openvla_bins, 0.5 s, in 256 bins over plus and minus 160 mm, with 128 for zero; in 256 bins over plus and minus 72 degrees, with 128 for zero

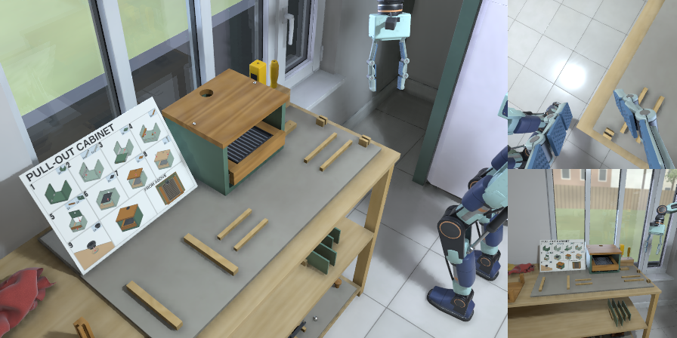R 366 -238 1424, 5 93 36, -100 7 -4, 65. Base. Camera 1119, 0 -73 -68

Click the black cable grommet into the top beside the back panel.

128 128 128 128 128 128 121 128 114 128
